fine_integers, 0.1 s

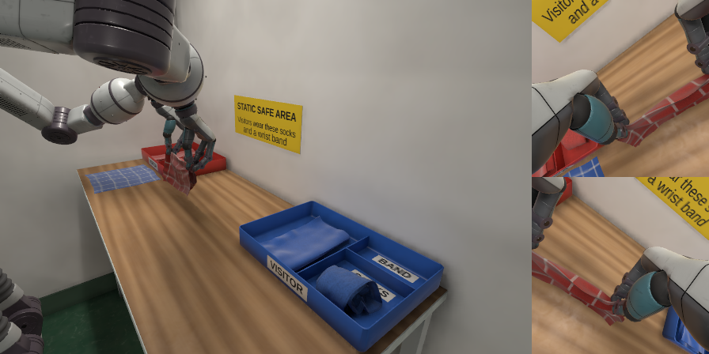R 604 -109 174, -32 -1 -95, 95 5 -32, 0, tips 21 48 154, 32 63 155, 6 59 154. L 606 84 176, -31 2 -95, -95 5 31, 0, tips 20 -47 154, 30 -62 155, 5 -60 154. Base. Camera 262 -967 477, 56 75 -36, 80 -59 1
60412,-10948,17390,-19989,-20953,3388,0,2149,4768,15405,3162,6286,15505,567,5920,15358,60621,8379,17626,20003,-21100,-3377,0,1979,-4710,15416,3015,-6245,15485,545,-5972,15394,0,0,0

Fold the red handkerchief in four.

60480,-10930,17140,-19992,-20951,3395,0,2507,8276,13865,2833,4038,14450,693,5049,14850,60620,8379,17325,20000,-21098,-3378,0,2569,-8350,13786,2788,-3932,14412,686,-4965,14843,-5,-7,2
